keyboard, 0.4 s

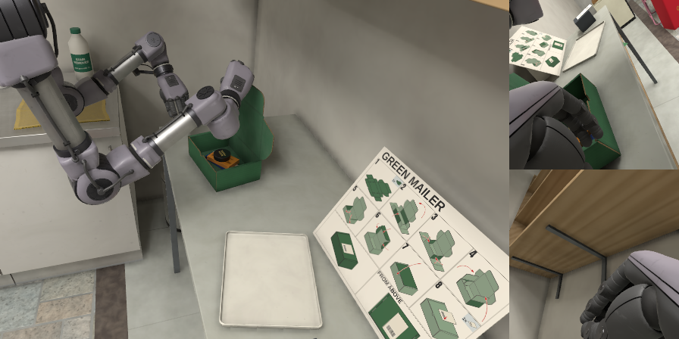R -43 396 1020, -10 27 96, 41 -87 28, 0, tips 15 41 123, 21 51 125, 5 49 125, -12 41 60, -27 39 54. L -231 594 1092, 11 99 1, -56 5 83, 36, tips 15 -21 124, 23 -72 125, 5 -72 125, -11 -40 66, -27 -38 60. Base. Camera 722, 4 59 81, 100 -7 0

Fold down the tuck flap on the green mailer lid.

R> middle 0 -1 0 L> x1 B 49 -22 -5.2
